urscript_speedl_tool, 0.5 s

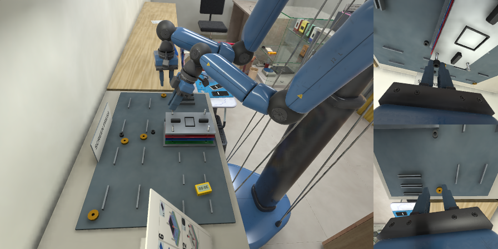R -64 466 789, 0 100 0, -97 0 -24, 32. L -27 467 620, -41 91 -10, 23 0 -97, 16. Base. Camera 593, 4 68 74, 100 -6 0

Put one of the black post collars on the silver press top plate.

speedl(in_tool([0.000, 0.000, 0.000, 0.00, 0.00, 0.00]), a=5) # right
rq_move(169) # right
speedl(in_tool([0.007, 0.000, 0.014, 0.00, 0.00, 0.00]), a=5) # left
rq_move(226) # left
set_base([0.000, 0.000, 0.000])
